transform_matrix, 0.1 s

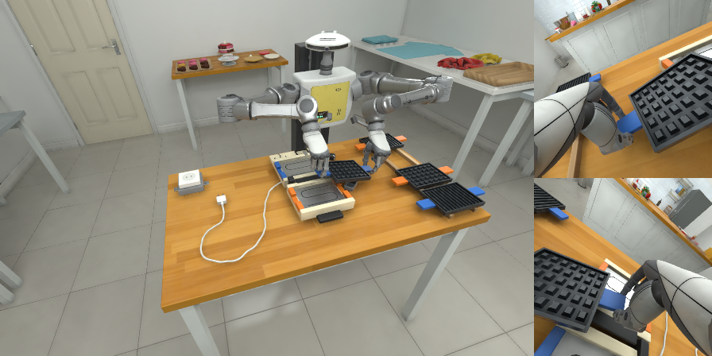R 640 -282 896, 0 -1 -100, 100 -3 0, 15, tips 15 31 133, 18 76 135, 7 49 68, -11 47 60. L 622 -55 844, -3 -22 -98, -99 -11 5, 16, tips 15 -28 134, 17 -73 135, 7 -49 68, -11 -46 60. Base. Camera 1361 -637 1475, -78 17 -61, 25 97 -6
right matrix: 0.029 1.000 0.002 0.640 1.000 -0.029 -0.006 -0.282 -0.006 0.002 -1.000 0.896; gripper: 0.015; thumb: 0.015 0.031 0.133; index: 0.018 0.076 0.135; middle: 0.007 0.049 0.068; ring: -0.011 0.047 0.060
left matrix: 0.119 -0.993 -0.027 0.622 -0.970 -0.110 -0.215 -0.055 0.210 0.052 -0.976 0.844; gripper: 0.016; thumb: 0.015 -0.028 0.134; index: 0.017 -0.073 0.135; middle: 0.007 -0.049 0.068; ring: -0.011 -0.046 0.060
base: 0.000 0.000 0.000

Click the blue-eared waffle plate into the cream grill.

right matrix: 0.024 1.000 0.000 0.629 1.000 -0.024 -0.005 -0.295 -0.005 0.000 -1.000 0.896; gripper: 0.001; thumb: 0.012 0.072 0.113; index: 0.024 0.026 0.109; middle: 0.007 0.048 0.068; ring: -0.011 0.046 0.060
left matrix: 0.105 -0.994 -0.035 0.614 -0.990 -0.101 -0.100 -0.065 0.096 0.045 -0.994 0.871; gripper: 0.001; thumb: 0.021 -0.075 0.112; index: 0.025 -0.026 0.110; middle: 0.007 -0.048 0.068; ring: -0.011 -0.047 0.060
